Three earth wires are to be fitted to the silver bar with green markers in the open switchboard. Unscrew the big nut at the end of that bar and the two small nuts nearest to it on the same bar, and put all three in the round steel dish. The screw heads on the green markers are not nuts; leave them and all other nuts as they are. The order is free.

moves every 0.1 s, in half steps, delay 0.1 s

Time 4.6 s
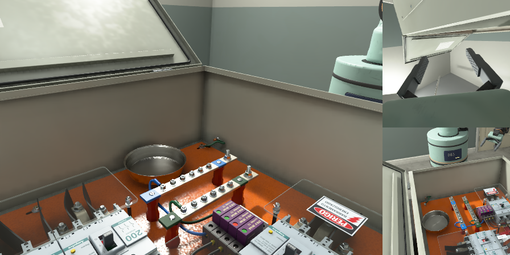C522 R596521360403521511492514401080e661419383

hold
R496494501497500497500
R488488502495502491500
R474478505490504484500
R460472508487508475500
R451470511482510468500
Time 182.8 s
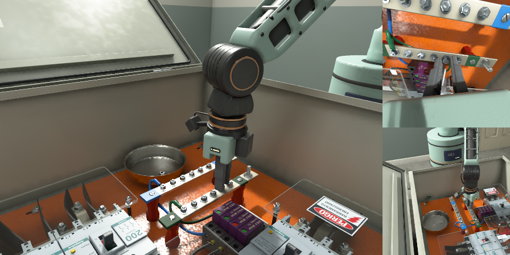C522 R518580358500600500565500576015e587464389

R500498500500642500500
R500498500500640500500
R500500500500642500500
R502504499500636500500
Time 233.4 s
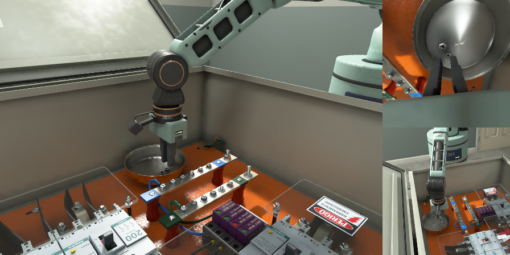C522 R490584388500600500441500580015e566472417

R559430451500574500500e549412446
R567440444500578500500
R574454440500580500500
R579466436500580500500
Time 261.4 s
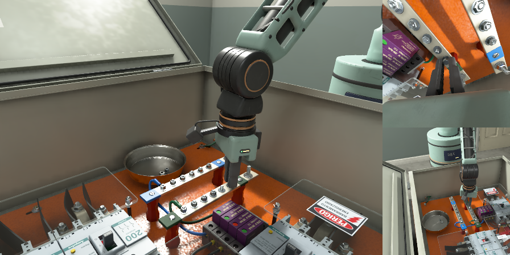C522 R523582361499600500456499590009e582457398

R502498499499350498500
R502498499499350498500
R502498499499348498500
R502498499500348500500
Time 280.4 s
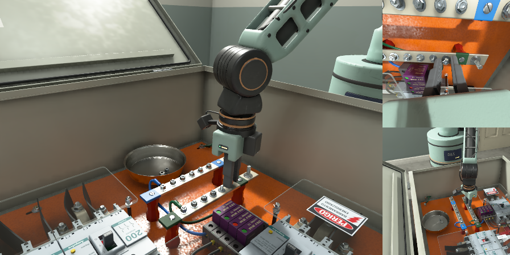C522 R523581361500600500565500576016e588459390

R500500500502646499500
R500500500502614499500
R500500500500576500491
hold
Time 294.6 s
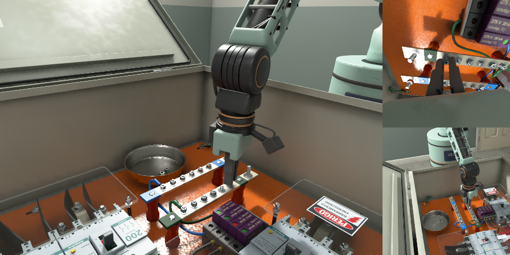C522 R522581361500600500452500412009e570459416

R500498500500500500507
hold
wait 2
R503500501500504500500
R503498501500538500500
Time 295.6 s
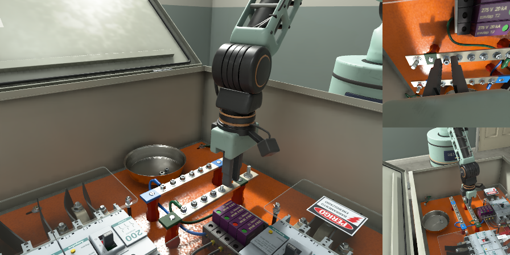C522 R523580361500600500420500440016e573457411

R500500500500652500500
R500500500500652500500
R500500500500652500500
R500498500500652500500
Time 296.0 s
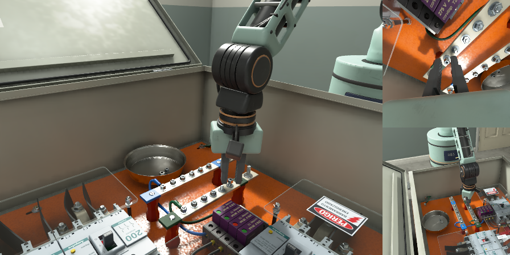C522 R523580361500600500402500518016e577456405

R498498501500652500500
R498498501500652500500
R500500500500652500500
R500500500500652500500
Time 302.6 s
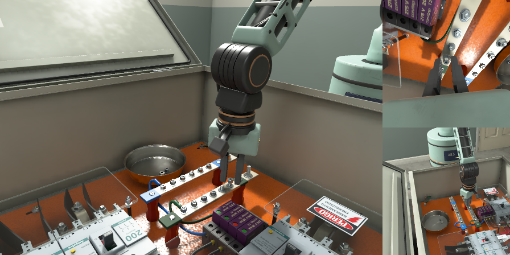C522 R523580361500600500412500548016e578456403

R500498500500652500500
R501500502500652500500
R500500500500652500500
R500500500500652500500
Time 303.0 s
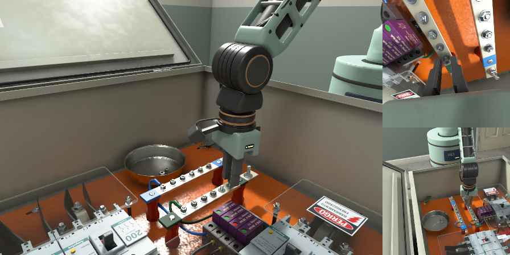C522 R523580361500600500476500597016e583456396

R500500500500652500500
R500500500500652500500
R500500500500652500500
R500500500500652500500
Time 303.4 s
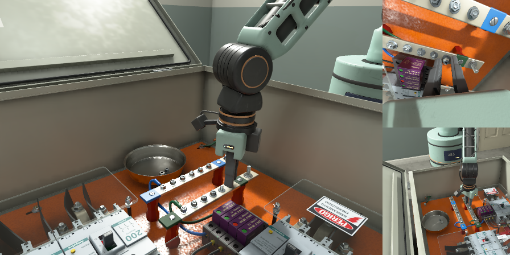C522 R523580361500600500555500584016e588458390

R500498500500652500500
R500498500500634500500
R500500500500600500500
R500500500500558500491
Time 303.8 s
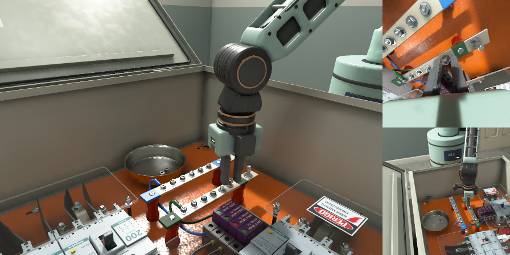C522 R523580361500600500598500520016e592461385

hold
R500498500500486500500
R502500499500436500500
R500498500500392500500
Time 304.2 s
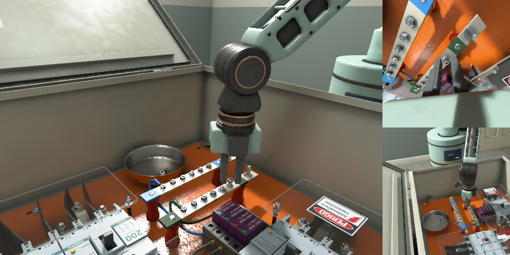C522 R523580361500600500600500507014e592461385

R501498502500364500500
R501498502500354500500
R501498502500350500497
R500498500500350500497
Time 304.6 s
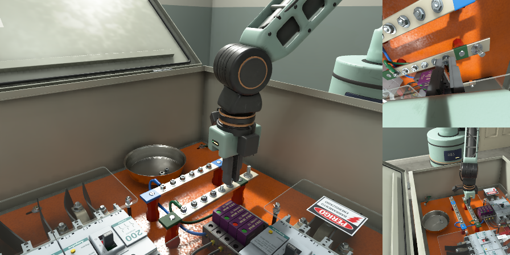C522 R523580361500600500571500570009e588458390

R500498500500348500500
R500498500500348500500
R500498500500348500500
R500498500500348500500
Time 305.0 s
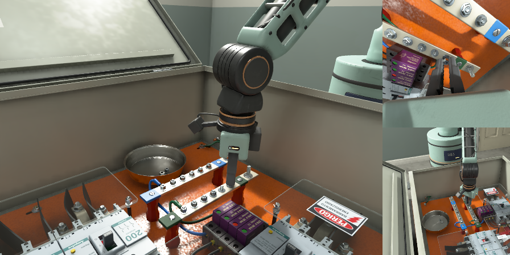C522 R523580361500600500497500600009e583457396

R500498500500350500500
R500498500500350500500
R500498500499350498500
R500498500499348498500
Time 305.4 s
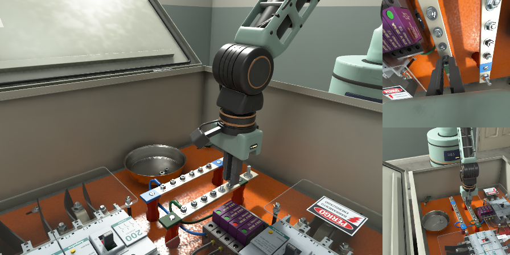C522 R523580361499600500425499567009e578456403

R500498500499348498500
R500496500498348501500
R500496500498348501500
R500496500498348501500
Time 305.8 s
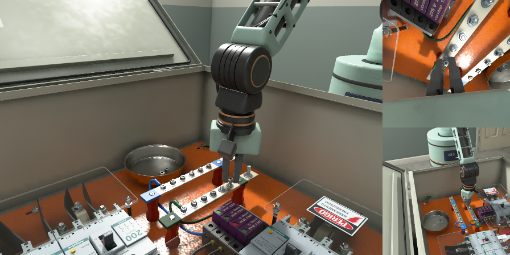C522 R523580361500600500400500491009e574457410

R502496499500348500500
R500498500500366500500
R500498500500402500500
R500498500500442500500
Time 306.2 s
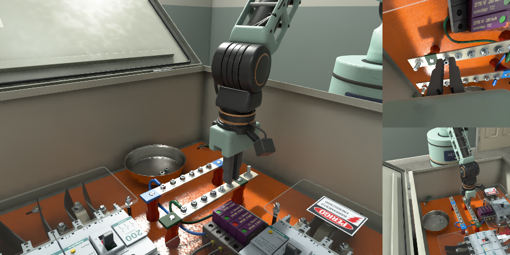C522 R523580361500600500431500428009e570458415

R500498500500472500500
hold
hold
hold
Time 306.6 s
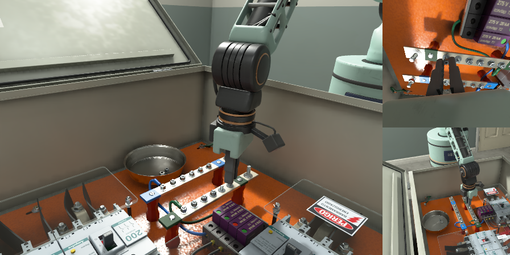C522 R523580361500600500451500413009e569459417

hold
R499486503500504500500
R494474508500512500500
R480458522500530500500
R466452536500548500500
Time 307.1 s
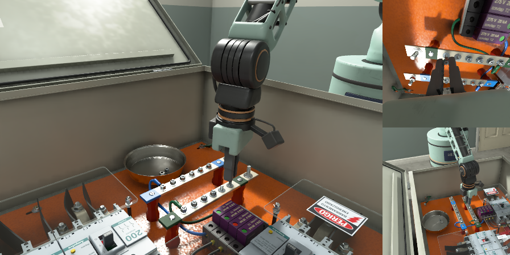C522 R522577362500600500447500415009e570457418

R447454555500564500500
R434462570500570500500
R423472581500572500500
R418486587500570500500
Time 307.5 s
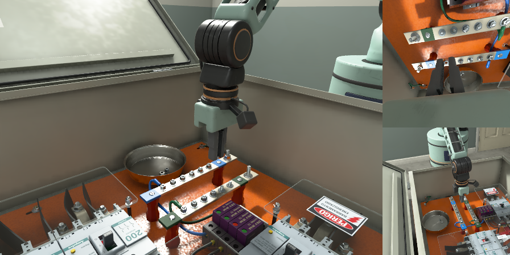C522 R512570372500600500421500439009e569453422

R416500587500570500500
R416512587500570500500
R419528582500572500500
R427540575500574500500
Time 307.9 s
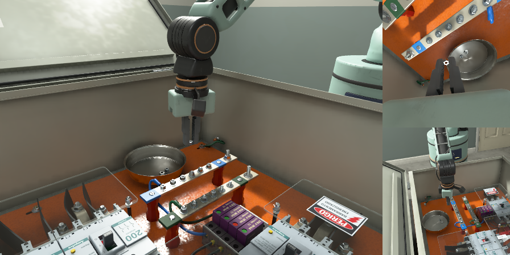C522 R499571385500600500404500473009e565458427

R443552561500568500500
R460556544501560502500
R477548525501546502500
R488538513501532502500
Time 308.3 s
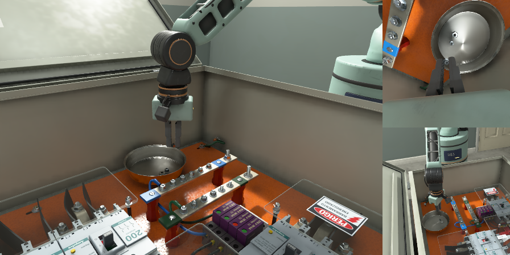C522 R492580393500600500400500507009e562468429

R495522504500518500500
hold
R500502500500504500500
hold
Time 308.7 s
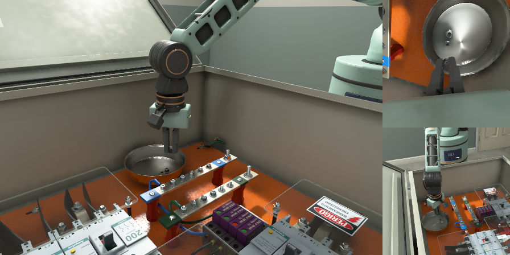C522 R491582394500600500401500516009e562470428

hold
hold
R500508500
R500518500
R500532500
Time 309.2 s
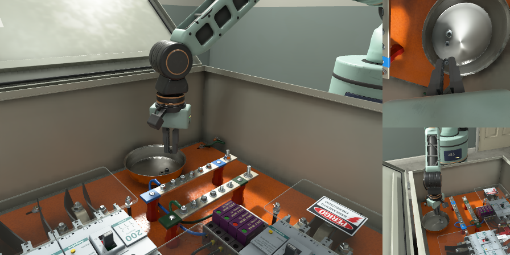C522 R491583394500600500401500516009e562471428

R500540500
R502542499
R502538499
R500528500
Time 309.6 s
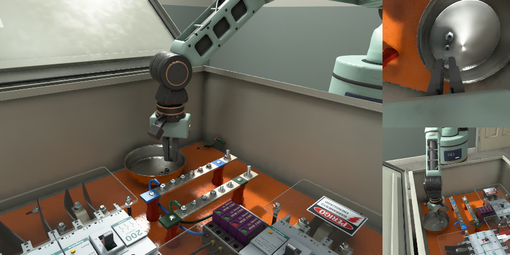C522 R491590394500600500401500516009e561476427

R501520502
R500512500
R500506500500500500506
R500502500
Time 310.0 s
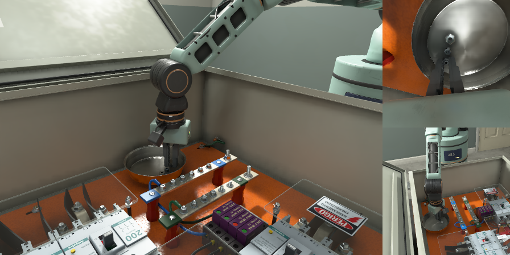C522 R491592394500600500401500516009e561479427

R500498500
hold
hold
hold
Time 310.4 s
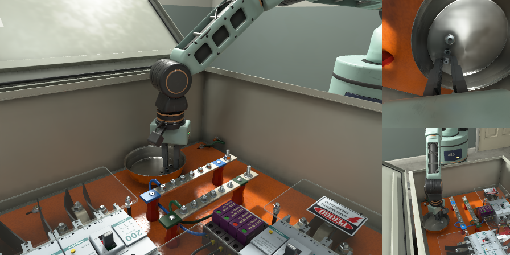C522 R491592394500600500401500516015e561479427

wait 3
R502480499
R504458499
R509424497
R516396492
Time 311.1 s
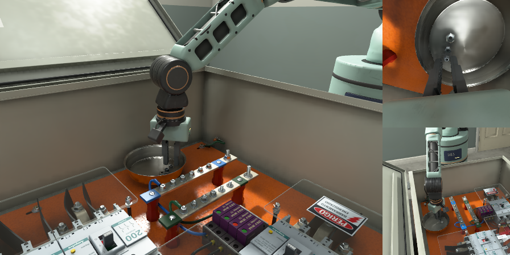C522 R491587394500600500401500516015e562474427

R529376485
R537366478498500501524
R546364473496500508500
R550366467492500513540
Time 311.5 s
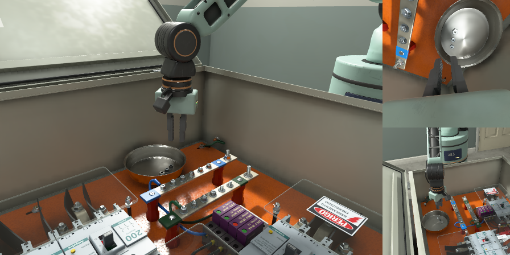C522 R496568391499600499401499516015e566455428

R551368465487500524540
R550374463482500534540
R544382463478500540526
R540390464477500542500
